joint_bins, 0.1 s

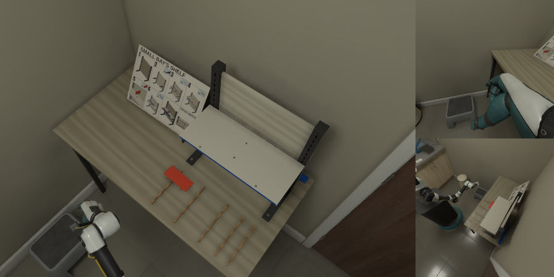R joints 42 6 83 20 -72 27, 683 -206 98, 19 49 -85, 96 -29 5, 63, tips 15 -4 125, 17 101 126, 5 48 96, -11 47 98, -23 54 100. Torso joints 278. Base. Camera 66 -343 1410, 41 -31 -86, -59 -81 2

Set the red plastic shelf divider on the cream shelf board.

128 128 128 128 128 128 187 128 128 128 128 128 128 128 128 128 128 128 128 128 129 128 128 128 128 128
